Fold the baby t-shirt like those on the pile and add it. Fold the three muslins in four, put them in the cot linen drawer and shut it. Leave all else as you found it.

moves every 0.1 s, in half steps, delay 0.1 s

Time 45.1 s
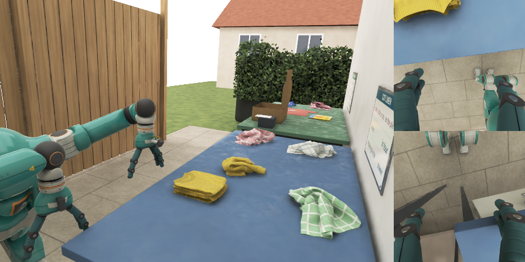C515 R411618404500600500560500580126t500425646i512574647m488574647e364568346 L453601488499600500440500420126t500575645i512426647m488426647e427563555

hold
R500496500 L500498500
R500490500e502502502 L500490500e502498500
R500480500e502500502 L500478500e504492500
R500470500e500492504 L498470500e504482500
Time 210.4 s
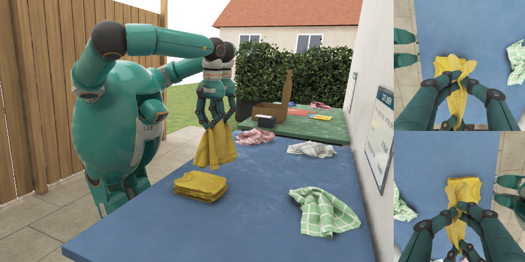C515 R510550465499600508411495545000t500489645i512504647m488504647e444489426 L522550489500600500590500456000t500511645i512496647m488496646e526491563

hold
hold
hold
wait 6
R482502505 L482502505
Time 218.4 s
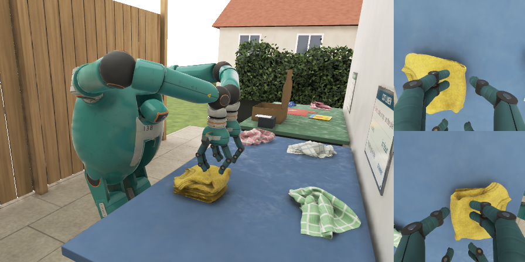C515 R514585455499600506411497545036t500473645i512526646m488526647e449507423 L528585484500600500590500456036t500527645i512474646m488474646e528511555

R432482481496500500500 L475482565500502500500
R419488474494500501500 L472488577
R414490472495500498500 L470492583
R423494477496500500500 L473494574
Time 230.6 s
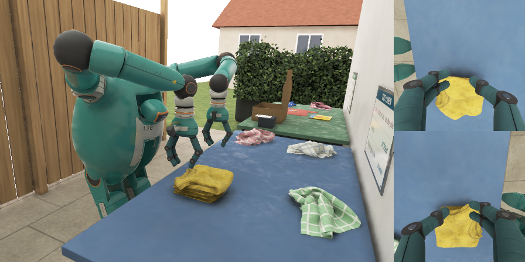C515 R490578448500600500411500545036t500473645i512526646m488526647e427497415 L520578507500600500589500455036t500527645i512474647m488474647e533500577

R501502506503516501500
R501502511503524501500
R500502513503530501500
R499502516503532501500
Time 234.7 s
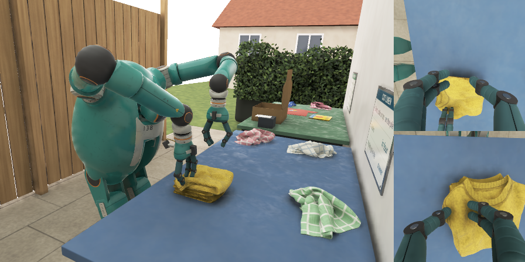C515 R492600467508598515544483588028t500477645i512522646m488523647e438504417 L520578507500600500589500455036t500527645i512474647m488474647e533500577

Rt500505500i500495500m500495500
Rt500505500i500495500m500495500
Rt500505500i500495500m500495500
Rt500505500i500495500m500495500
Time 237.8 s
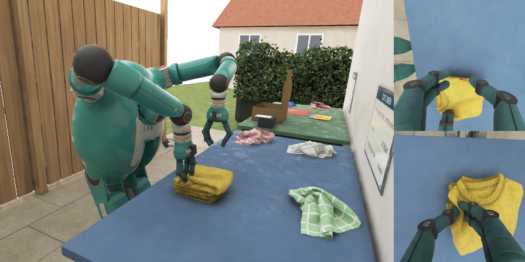C515 R492598467510598519544479587000t500493647i512506648m488507648e434504415 L520578507500600500589500455036t500527645i512474647m488474647e534500577

R505472504514500493500
R507474505512500494500e479492495
R508476507511500495500
R513478512509500495500
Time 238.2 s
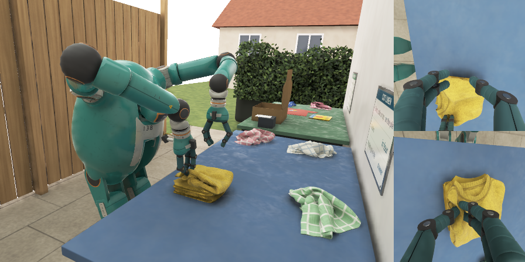C515 R493592468515595528543468585000t500493647i512506648m488507648e429503414 L520578506500600500589500455036t500527645i512474647m488474647e533500577

R513482516507500496500
R514480520507500496500
R515482521507500496500
R516486523507500496500
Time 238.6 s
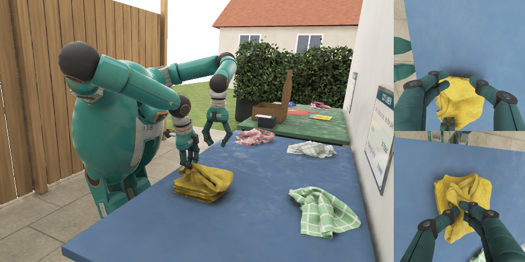C515 R496588472517592534542462583000t500493647i512506648m488507648e430503414 L520578507500600500589500455036t500527645i512474647m488474647e533500577

R514490522507500496500
R511494517
R506496508502500499500
hold
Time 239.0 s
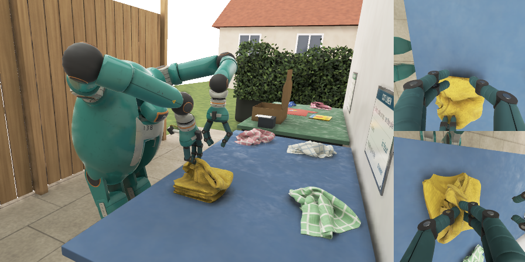C515 R499586476519591537541458581000t500493647i512506648m488507648e432503415 L520578507500600500589500455036t500527645i512474647m488474647e533500577

hold
hold
hold
R499508498
R497514499
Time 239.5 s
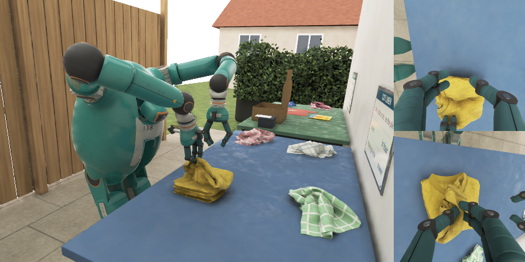C515 R499585476519591538541458581000t500493647i512506648m488507648e432503415 L520578507500600500589500455036t500527645i512474647m488474647e533500577

R496520497
R495526494
R494526492
R491524491e499504498
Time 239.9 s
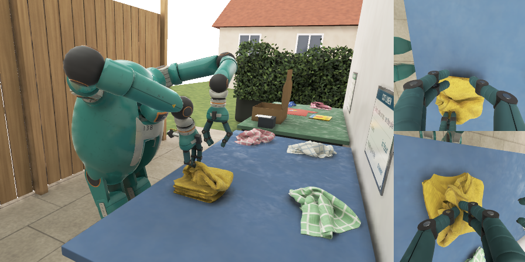C515 R499590476519591538541458581000t500493647i512506648m488507648e432506414 L520578507500600500589500455036t500527645i512474647m488474647e533500577

R490522489498500501500
R492520488496500502500
R489520488495500503500
R488520486495500503500
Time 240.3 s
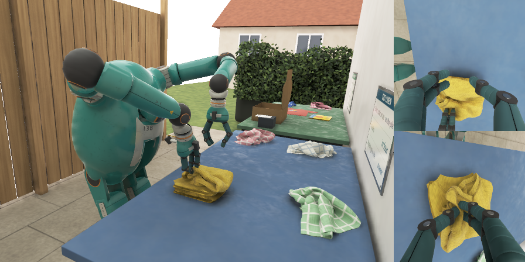C515 R496595473518591536541460582000t500493647i512506648m488507648e432507413 L520578507500600500589500455036t500527645i512474647m488474647e534500577

R487516484493500504500
R486514482493500504500
R487512484495500503500
R489508488496500502500
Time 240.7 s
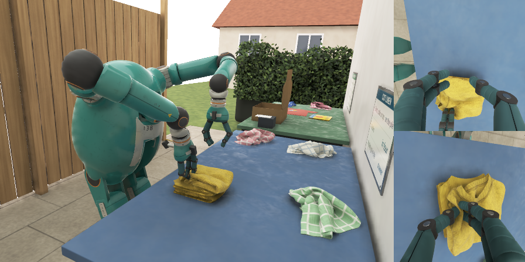C515 R493599469516593532542464584000t500493647i512506648m488507648e431507413 L520578507500600500589500455036t500527645i512474647m488474647e534500577

hold
R499502498
hold
hold
hold
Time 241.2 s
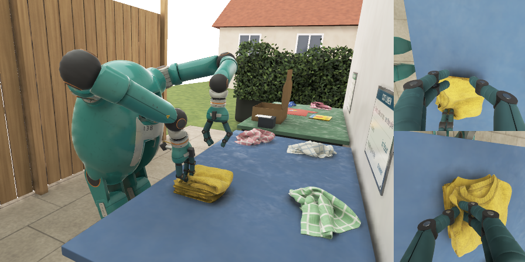C515 R492600468516594531542466584000t500493647i512506648m488507648e430507413 L520578507500600500589500455036t500527645i512474647m488474647e534500577

R499500498t500524486i500481490m500480489
R498500496t500509493i500494495m500493494
R497500495t500492498i500508498m500508498
R497500495t500486499i500513499m500513499
R497498495t500485500i500514500m500514500
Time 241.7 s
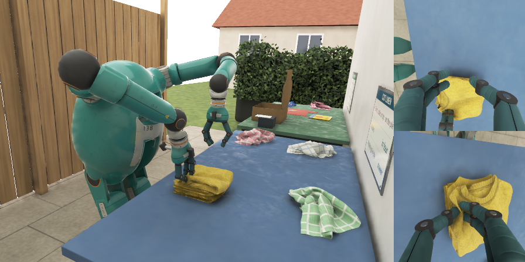C515 R492600467516594531542466584008t500487645i512512646m488512646e429507412 L520578507500600500589500455036t500527645i512474647m488474647e534500577

R498498496t500490501i500509501m500509500
R500498496t500497500m500503500
R500498496
R498488496t500501500i500499500
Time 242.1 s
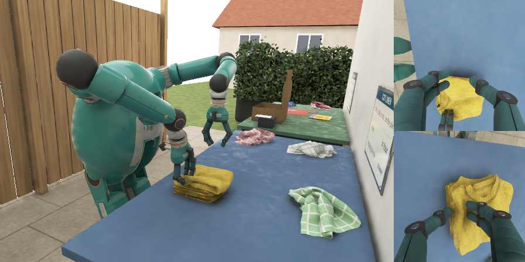C515 R492599466516594531542466584025t500478645i512520647m488521646e428507412 L520578507500600500589500455036t500527645i512474647m488474647e534500577

R497474499
R500460500
R500454500
R500458500496492502500e496474506
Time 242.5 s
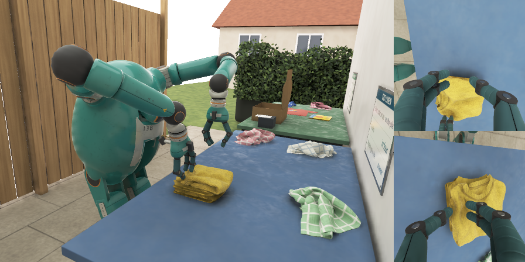C515 R491593466516594531542466584024t500479645i512520647m488520646e426505412 L520578507500600500589500455036t500527645i512474647m488474647e534500577

R500466500490482503500
R501472497487474502500
R499476494486472503500
R498478487485472501500i500501500
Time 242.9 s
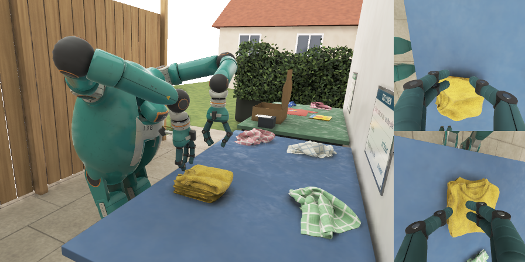C515 R491585465509597524527474593024t500479645i512520647m488520646e427499414 L520578507500600500589500455036t500527645i512474647m488474647e533500577

R499478485485472501500
R499480480485472501500
R498482479486470503500
R496486475486470503500
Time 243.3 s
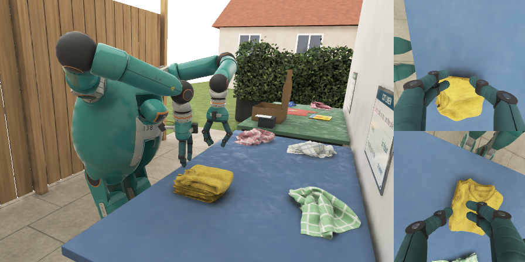C515 R491581461505599516509484598024t500479645i512520647m488520646e428497415 L520578507500600500589500455036t500527645i512474647m488474647e533500577

R495488473485472501500e504486507
R495490469483472502500
R495492469485472501500
R495496473487478502500
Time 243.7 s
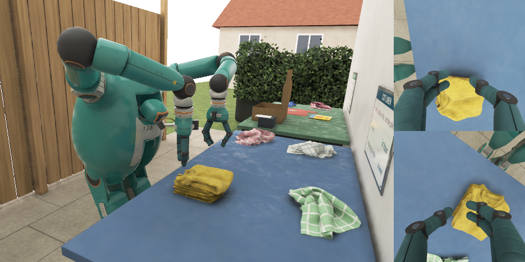C515 R490578454501600504484496599024t500479645i512520647m488520646e428495416 L520578507500600500589500455036t500527645i512474647m488474647e533500577

R498498479492484502500
R499500489496492502500
hold
hold
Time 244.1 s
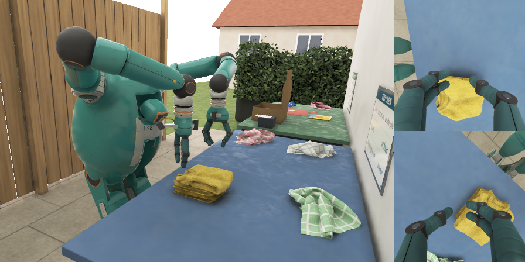C515 R489578451500600500477499597024t500479645i512520647m488520646e428495416 L520578507500600500589500455036t500527645i512474647m488474647e533500577

hold
R503500505499494498500t500493500i500507500m500507500
R506502508501484497500
R509504513501476497500
R510504515501470497500
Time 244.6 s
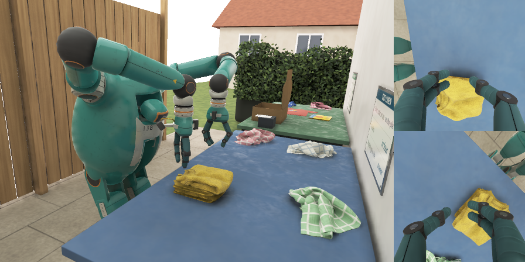C515 R490578452501600501472500596033t500474645i512525647m488525646e428495416 L520578507500600500589500455036t500527645i512474647m488474647e533500577

R509506518502468499500
R509508518504468498500e513502504
R511510517503466496500
R510512515501466497500
